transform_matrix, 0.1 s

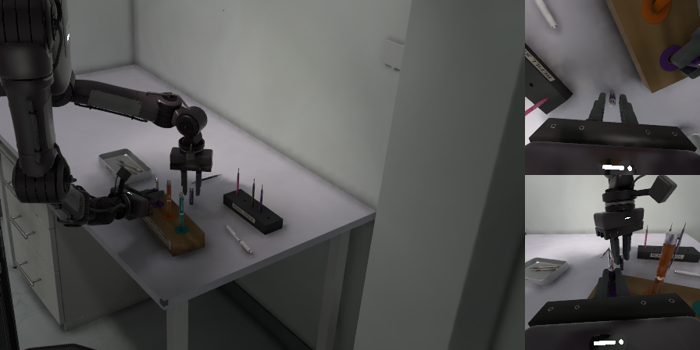R 324 162 75, 72 66 -21, 67 -74 0, 9. L 422 217 46, 1 0 -100, -97 24 -1, 25. Base. Camera 204 -1386 998, 22 85 -48, 97 -22 6
right matrix: 0.149 0.675 0.723 0.324 0.142 -0.738 0.660 0.162 0.979 0.004 -0.206 0.075; gripper: 0.009
left matrix: -0.240 -0.971 0.006 0.422 -0.971 0.240 0.002 0.217 -0.003 -0.006 -1.000 0.046; gripper: 0.025
base: 0.000 0.000 0.000

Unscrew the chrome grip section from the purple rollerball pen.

right matrix: 0.151 0.676 0.722 0.324 0.140 -0.737 0.661 0.163 0.979 0.001 -0.205 0.075; gripper: 0.000
left matrix: -0.240 -0.969 0.058 0.420 -0.971 0.240 0.000 0.217 -0.014 -0.056 -0.998 0.074
